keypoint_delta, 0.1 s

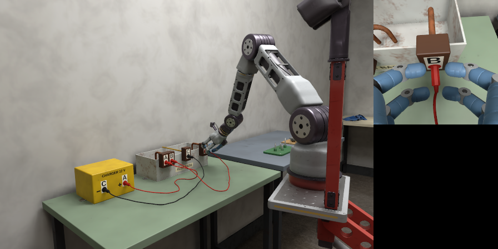R 108 374 1556, -47 71 51, 74 0 68, 23, tips 18 -19 131, 18 20 131, -18 16 130, -18 -16 130. Base. Camera 481, 0 15 99, 100 3 0

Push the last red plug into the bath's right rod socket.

R511478489497500497503500503t500499500i500501500m500504501r500497501 B500500500
